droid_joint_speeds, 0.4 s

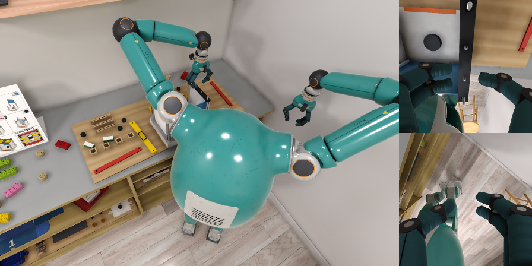R joints -20 140 36 128 128 -62 144, 299 -242 258, 0 1 -100, -6 -100 -1, 31, tips 0 -25 145, 12 23 147, -12 23 147. L joints 125 82 -105 127 -67 76 25, 345 229 268, 3 -1 -100, 80 -60 3, 33, tips 0 26 130, 12 -25 131, -12 -25 130. Torso joints 488. Base. Camera -489 8 1001, 59 13 -79, 32 -94 8

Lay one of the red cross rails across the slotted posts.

[0.00, 0.00, 0.00, 0.00, 0.00, 0.00, 0.00, 0.76, 0.000, 0.000, 0.000, 0.000, 0.000, 0.000, 0.000, 0.000, 0.000, 0.00, 0.00, 0.00, 0.00, 0.00, 0.00, 0.00, 0.74, 0.000, 0.000, 0.000, 0.000, 0.000, 0.000, 0.000, 0.000, 0.000, 0.000, 0.005, -0.010, 0.156]
